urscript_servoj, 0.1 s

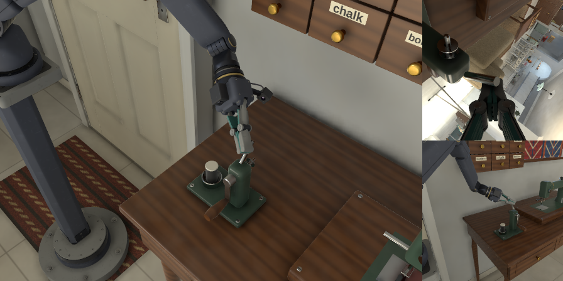R joints -38 56 3 89 92 -63 19, 643 191 183, 74 -52 -42, 59 22 77, 0. Camera 963 -239 767, -47 50 -73, 73 68 -1
servoj([-0.6705, 0.9701, 0.0498, 1.5472, 1.6117, -1.1049, 0.3273])
rq_move(255)

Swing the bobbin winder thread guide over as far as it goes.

servoj([-0.6765, 0.9799, 0.0541, 1.5285, 1.6191, -1.1120, 0.3186])
